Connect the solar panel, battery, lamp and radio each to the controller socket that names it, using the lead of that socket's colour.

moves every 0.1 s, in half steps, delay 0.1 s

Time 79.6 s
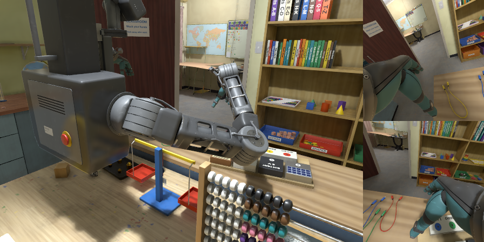C519 R549570524470589534572498569096t515488623i521606624m504606625r487607622e551576412 L422548583522597512476517404096t515512623i521394624m504394625r487393622e329555539

hold
R500498500 L500498500
R500492500e500492500 L500492500e500492500
R500484500e500482500 L500482500e500482500
R500474500e500472500 L500474500e499472498
R500466500e500466500 L500466500e499466498
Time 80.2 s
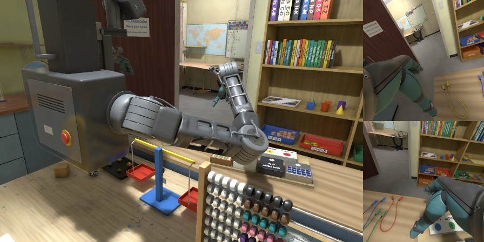C519 R549568524470589534572498569096t515488623i521606624m504606625r487607622e551574413 L421546583522597512476517404096t515512623i521394624m504394625r487393622e329553539

R500458500e500458500 L500460500e500460500
R500450500e501454502 L500450500e503454501
R500448500e502452504 L500446500e506454504
R500452500e500456504 L500450500e504458504
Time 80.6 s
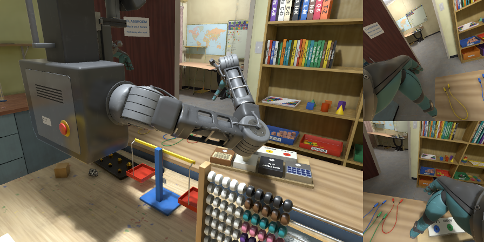C519 R549560524470589534572498569096t515488623i521606624m504606625r487607622e551567413 L421538583522597512476517404096t515512623i521394624m504394625r487393622e329546539

R500454500e499456503 L500456500e504460503
R500456500e500456500 L500458500e500456500
R500458500e500458500 L500460500e499456498
R500458500e500458500 L500458500e500458500
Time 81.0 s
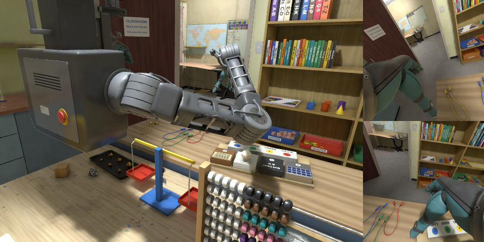C519 R549550524470589534572498569096t515488623i521606624m504606625r487607622e552558413 L422528583521597512476517404096t515512623i521394624m504394625r487393622e330537540

R500458500e500458500 L500458500e500458500
R500460500e499458498 L500458500e500458500
R500458500e499456498 L500456500e499454498
R500452500e500452500 L500454500e500452500
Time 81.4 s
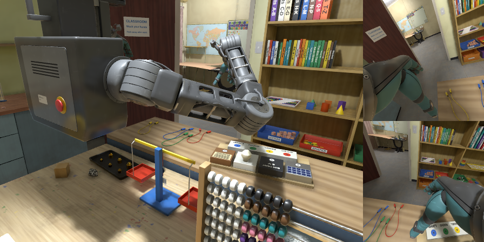C519 R549542524470589534572498569096t515488623i521606624m504606625r487607622e551549413 L421520583522597512476517404096t515512623i521394624m504394625r487393622e330528540

R500450500e501452502 L500450500e500452500
R500458500e500456500 L500458500e500456500
R500456500e500456500 L500456500e500456500
R500458500e499456498 L500458500e499456498
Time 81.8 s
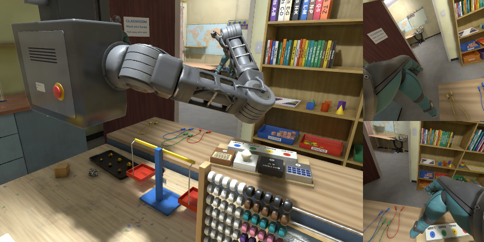C519 R549533524470589534572498569096t515488623i521606624m504606625r487607622e552540413 L421510583522597512476517404096t515512623i521394624m504394625r487393622e330519540

R500452500e500452500 L500452500e500452500
R500452500e500452500 L500452500e500452500
R500450500e500452500 L500450500e500452500
R500452500e500452500 L500452500e500452500
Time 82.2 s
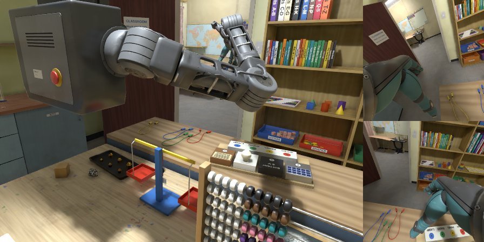C519 R549524524470589534572498569096t515488623i521606624m504606625r487607622e551531413 L422501583522597512476517404096t515512623i521394624m504394625r487393622e330510540

R500454500e500452500 L500454500e500452500
R500454500e500454500 L500454500e499452498
R500452500e500454500 L500452500e500452500
R500454500e500454500 L500454500e500454500
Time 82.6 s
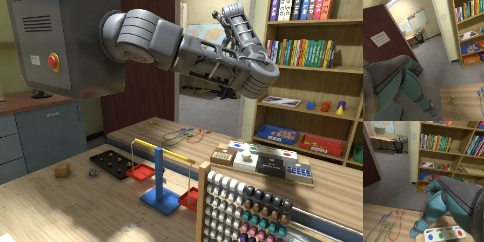C519 R549514524470589534572498569096t515488623i521606624m504606625r487607622e551521413 L422492583521597512476517404096t515512623i521394624m504394625r487393622e330500540

R500456500e500454500 L500456500e500456500
R500456500e500454500 L500456500e500454500
R500454500e500454500 L500454500e500454500
R500454500e500454500 L500454500e500454500
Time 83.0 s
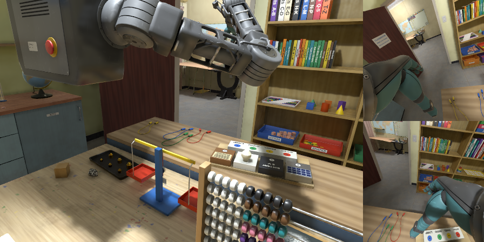C519 R549505524470589534572498569096t515488623i521606624m504606625r487607622e551512413 L422483583521597512476517404096t515512623i521394624m504394625r487393622e330491540

R500456500e499454498 L500456500e499454498
R500460500e500456496 L500460500e496454497
R500468500e500462496 L500468500e493458495
R500478500e498474496 L500478500e494470496
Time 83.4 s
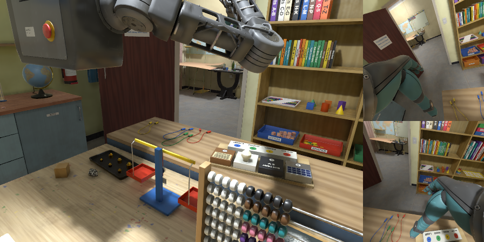C519 R549496524470589534572498569096t515488623i521606624m504606625r487607622e551503413 L422474583522597512476517404096t515512623i521394624m504394625r487393622e330482539

R500486500e499486498 L500486500e497484499
hold
L500498500
hold
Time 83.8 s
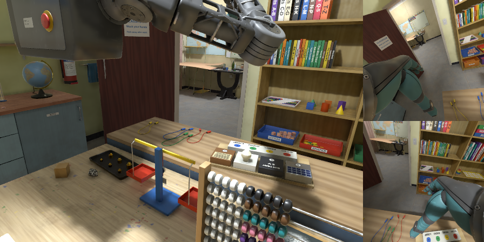C519 R549493524470589534572498569096t515488623i521606624m504606625r487607622e551499412 L422471583522597512476517404096t515512623i521394624m504394625r487393622e329478539

hold
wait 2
R500500500 B501500496
B502500490
B504500483
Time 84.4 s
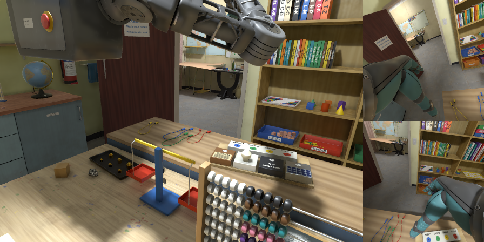C519 R549493523470589534572498569096t515488623i521606624m504606625r487607622e551499412 L422471583522597512476517405096t515512623i521394624m504394625r487393622e329478539

B505500476
B507500470
B509500464
B511501458
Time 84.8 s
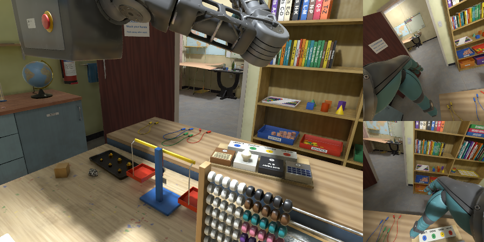C519 R556493517472589535576498565096t515488623i521606624m504606625r487607622e551499406 L433471584522597511470517406096t515512623i521394624m504394625r487393622e337478546

B513501451
B514501445
B516502440
B518504436
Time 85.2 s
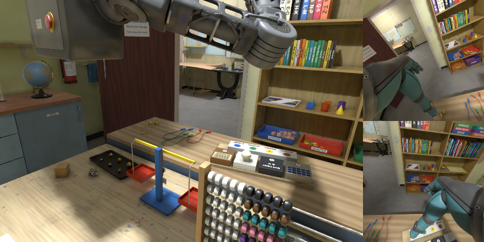C519 R569493502477589539584498554096t515488623i521606624m504606625r487607622e550499393 L456471585523597508458517411096t515512623i521394624m504394625r487393622e356478560

B520505431
B521506427
B523507422
B524509419
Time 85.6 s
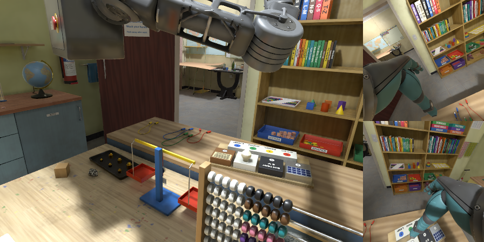C519 R584493480485589543593498537096t515488623i521606624m504606625r487607622e545499376 L488471582524597503442517420096t515512623i521394624m504394625r487393622e386478576

B525511416
B526514413
B526516411
B526518409
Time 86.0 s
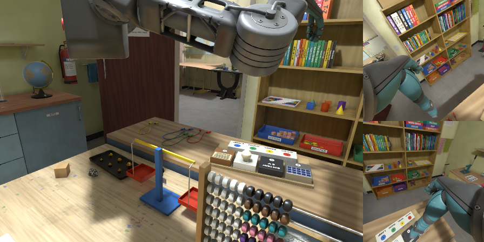C519 R596493451495589545599498515096t515488623i521606624m504606625r487607622e533499359 L526471573524597497425517436096t515512623i521394624m504394625r487393622e425478591

B525519408
B524521407
B523523407
B522525407
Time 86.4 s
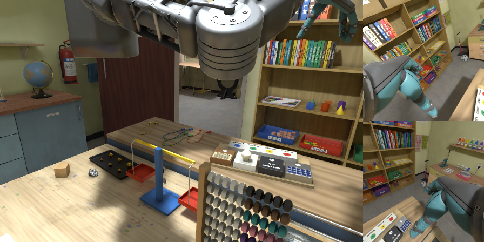C519 R599493420506589545599498489096t515488623i521606624m504606625r487607622e515499347 L562471556523597491411517457096t515512623i521394624m504394625r487393622e469478598

B520526408
B517526409
B514526411
B512526413
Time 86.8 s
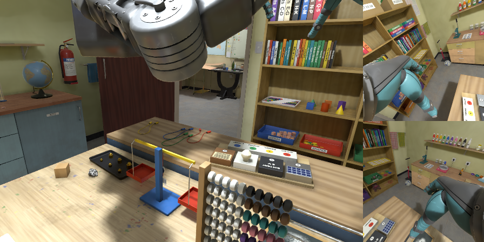C519 R592493392518589542593498464096t515488623i521606624m504606625r487607622e492499342 L591471532520597486403517481096t515512623i521394624m504394625r487393622e512478597

B511526416
B509525419
B507523422
B505521426
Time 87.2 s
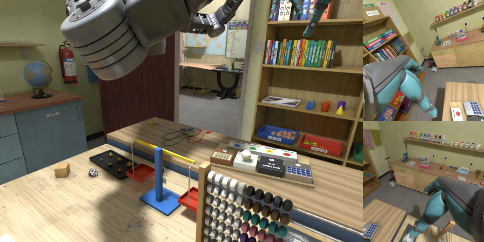C519 R576493369527589536582498443096t515488623i521606624m504606625r487607622e468499345 L608471506516597481402517504096t515512623i521394624m504394625r487393622e547478588

B503520431
B502518436
B501516441
B500514446
